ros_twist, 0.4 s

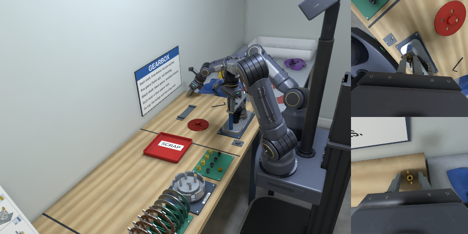R 740 -309 18, 56 -2 -83, -4 -100 -1, 46. L 337 4 153, 0 0 -100, 79 -61 0, 15. Base. Camera -96 1165 860, 47 -71 -52, -86 -51 -9

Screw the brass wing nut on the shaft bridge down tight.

right_twist: {linear: {x: 0.000, y: 0.000, z: 0.000}, angular: {x: 0.00, y: 0.00, z: 0.00}}
right_gripper: {position: 0.046}
left_twist: {linear: {x: 0.000, y: 0.000, z: 0.000}, angular: {x: -0.01, y: -0.01, z: -0.71}}
left_gripper: {position: 0.000}
cmd_vel: {linear: {x: 0.000, y: 0.000}, angular: {z: 0.000}}
